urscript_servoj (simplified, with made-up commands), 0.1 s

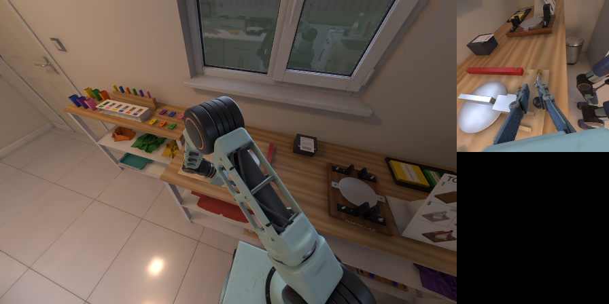R joints -56 56 2 99 -46 71 -21, 381 214 75, 31 -74 -59, -92 -39 0, 21. Torso joints 396. Base. Camera -6 161 730, 62 22 -75, 33 -94 0
servoj([-0.9842, 0.9812, 0.0401, 1.7231, -0.8046, 1.2455, -0.3581])
rq_move(216)
set_torso([0.396])
set_base([0.000, 0.000, 0.0000])

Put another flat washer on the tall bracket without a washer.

servoj([-0.9847, 0.9827, 0.0401, 1.7209, -0.8041, 1.2473, -0.3586])
set_base([0.000, 0.028, 0.0000])
